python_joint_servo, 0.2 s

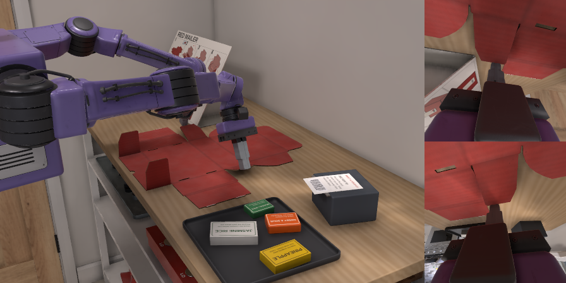R joints 86 -3 68 41 -55 -112 -4, 607 -98 44, -4 -41 -91, 99 -10 0, 0. L joints 95 22 55 56 -62 -91 -33, 646 296 44, 5 41 -91, -100 10 -1, 0. Torso joints 796. Base. Camera -72 -1025 596, 49 78 -39, 84 -54 -3
right.servo_j([1.505, -0.044, 1.194, 0.708, -0.968, -1.953, -0.064])
right.gripper.move(0.000)
left.servo_j([1.653, 0.376, 0.964, 0.969, -1.087, -1.592, -0.584])
left.gripper.move(0.000)
torso.move(0.796)
base.move(0.000, 0.000, 0.000)

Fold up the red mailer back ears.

right.servo_j([1.500, 0.151, 1.272, 0.927, -1.035, -1.760, -0.127])
left.servo_j([1.607, 0.461, 1.046, 0.936, -1.017, -1.499, -0.755])
